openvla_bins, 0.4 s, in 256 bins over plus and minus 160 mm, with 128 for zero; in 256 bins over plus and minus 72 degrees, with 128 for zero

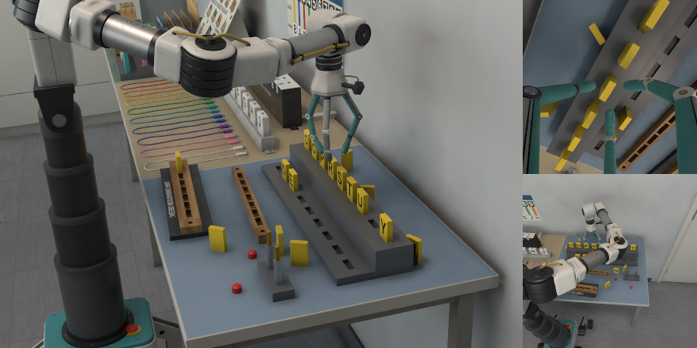R 163 -52 1730, 6 91 42, -96 17 -22, 45, tips 0 -30 199, 25 14 199, -25 15 199. Base. Camera 813, -6 -91 -42

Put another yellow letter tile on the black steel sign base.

129 151 139 128 129 129 50 128 133 128 125 126 128 133 125 128 128 128 128
